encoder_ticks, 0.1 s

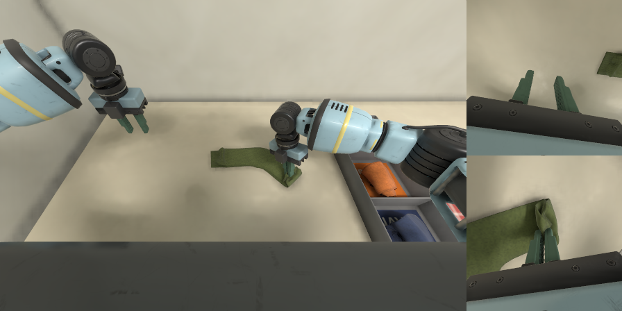R joints 96 29 -92 86 83 -99 106, 469 -194 834, -27 -23 -93, -69 -63 36, 5. L joints 102 48 -73 94 83 -99 45, 531 287 984, 1 1 -100, 1 -100 -1, 36. Torso joints 444. Base. Head 0 54. Camera 166 0 1347, 59 0 -81, 0 -100 0
3138,2378,1003,3027,2988,917,3258,5,3209,2593,1212,3122,2996,918,2565,36,444,0,0,2048,2048,2661

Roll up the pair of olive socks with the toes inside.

3134,2340,992,2968,2994,895,3239,7,3209,2593,1212,3122,2996,919,2565,36,444,0,0,2048,2048,2661
